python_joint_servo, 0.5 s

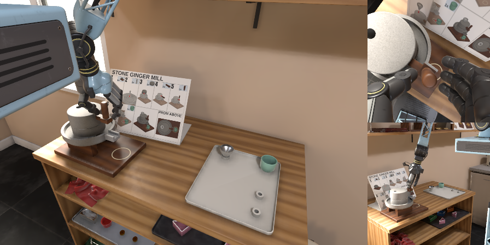R joints 20 67 39 128 47 -41 15, 583 151 215, 32 7 -94, 37 -93 6, 43, tips 0 -34 176, 30 32 178, 0 33 178, -30 33 178. Torso joints 907. Camera -44 -301 596, 83 20 -51, 24 -97 2
arm.servo_j([0.349, 1.164, 0.682, 2.236, 0.821, -0.715, 0.266])
arm.gripper.move(0.043)
arm.move_thumb(0.000, -0.034, 0.176)
arm.move_index(0.030, 0.032, 0.178)
arm.move_middle(0.000, 0.033, 0.178)
arm.move_ring(-0.030, 0.033, 0.178)
torso.move(0.907)

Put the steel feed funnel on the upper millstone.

arm.servo_j([0.463, 1.013, 0.723, 2.372, 0.844, -0.686, 0.289])
arm.gripper.move(0.074)
arm.move_thumb(0.000, -0.050, 0.176)
arm.move_index(0.030, 0.048, 0.178)
arm.move_middle(0.000, 0.048, 0.178)
arm.move_ring(-0.030, 0.048, 0.178)
torso.move(0.908)
